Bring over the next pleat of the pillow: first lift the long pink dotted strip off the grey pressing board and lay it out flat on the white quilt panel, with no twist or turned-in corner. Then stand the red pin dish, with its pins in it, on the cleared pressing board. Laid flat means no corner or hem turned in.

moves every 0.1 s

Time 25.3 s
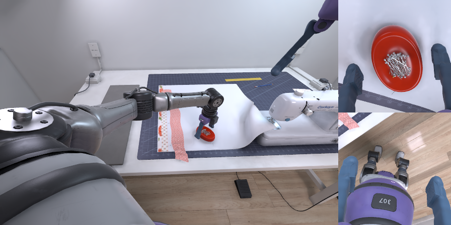C541 R568533309500600500573500432100e603498239 L551648378499600500577501564100e479576348

L500509500
hold
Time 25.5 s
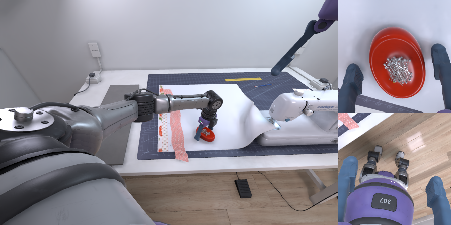C541 R568533309500600500573500432100e603498239 L551650377499600500577501564100e479577347

hold
L500500500500500500460
hold
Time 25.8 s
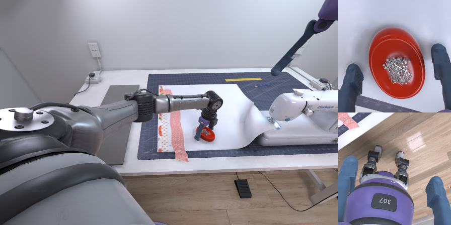C541 R568533309500600500573500432100e603498239 L551650378499600500577500564100e479577347

hold
hold
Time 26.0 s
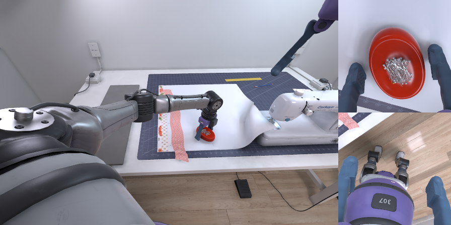C541 R568533309500600500573500432100e603498239 L551650378499600500577501564081e479577347

hold
hold
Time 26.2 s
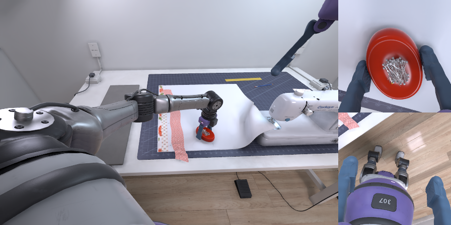C541 R568533309500600500573500432100e603498239 L551650378500600500577500564071e479577347

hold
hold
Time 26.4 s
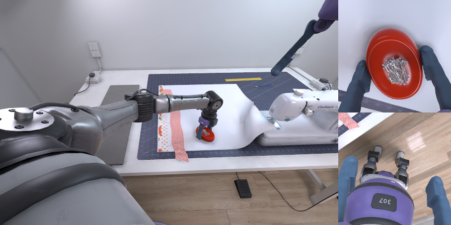C541 R568533309500600500573500432100e603498239 L551650378500600500577500564071e479577347

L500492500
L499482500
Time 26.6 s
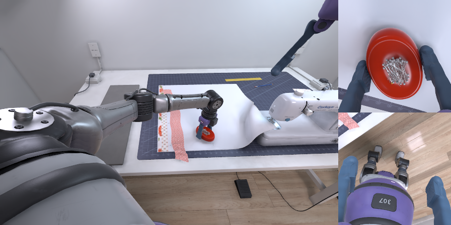C541 R568533309500600500573500432100e603498239 L551648377500600500577500564071e479577347

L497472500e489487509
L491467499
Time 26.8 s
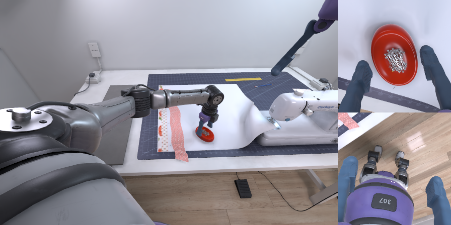C541 R568533309500600500573500432100e603498239 L550641378500600500577500564072e477574349

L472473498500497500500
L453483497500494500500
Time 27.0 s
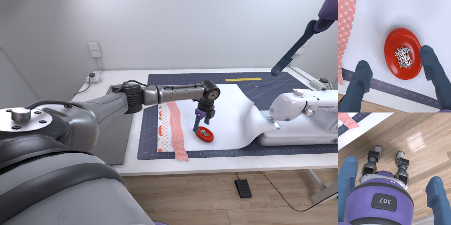C541 R568533309500600500573500432100e603498239 L545636377500600501575500566072e469572352

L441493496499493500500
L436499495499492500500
